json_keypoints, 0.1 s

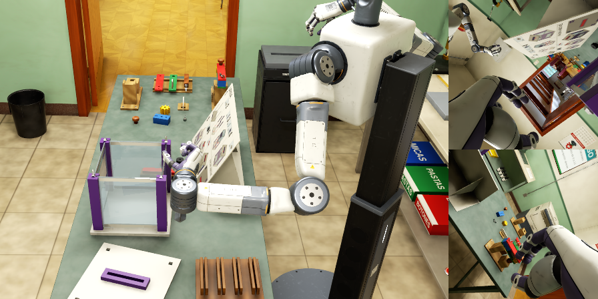R 429 -380 424, 42 -10 -90, 52 84 15, 22, tips 15 28 124, 24 65 125, 6 66 125, -10 41 66, -21 39 59. L 326 491 302, 98 -18 7, 18 98 7, 48, tips 15 -15 124, 24 -78 125, 7 -78 125, -10 -40 67, -22 -39 59. Base. Camera -586 1365 1134, 54 -64 -54, -75 -66 5
{"right": {"points": [377.9, -368.1, 531.8, 417.7, -397.9, 420.6, 439.6, -362.6, 426.9], "thumb": [14.9, 28.3, 124.4], "index": [23.9, 65.2, 125.2], "middle": [6.0, 65.6, 124.9], "ring": [-10.0, 40.7, 65.8], "little": [-21.5, 39.3, 59.2]}, "left": {"points": [208.6, 512.8, 294.3, 332.4, 524.5, 304.9, 320.3, 457.4, 300.0], "thumb": [15.0, -15.0, 123.7], "index": [23.8, -78.2, 125.3], "middle": [6.7, -78.4, 124.9], "ring": [-9.7, -40.1, 66.6], "little": [-21.6, -38.5, 59.1]}, "base": [0.0, 0.0, 0.000]}

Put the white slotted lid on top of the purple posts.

{"right": {"points": [378.0, -367.9, 531.9, 417.7, -398.0, 420.6, 439.7, -362.4, 426.9], "thumb": [14.6, 27.5, 124.6], "index": [23.9, 65.1, 125.2], "middle": [5.9, 66.3, 124.9], "ring": [-10.0, 40.6, 65.3], "little": [-21.2, 39.3, 59.2]}, "left": {"points": [190.3, 557.5, 270.4, 313.3, 557.3, 291.1, 298.3, 495.1, 268.1], "thumb": [15.1, -15.0, 123.7], "ring": [-9.7, -40.1, 66.4], "little": [-21.4, -38.5, 59.2]}}
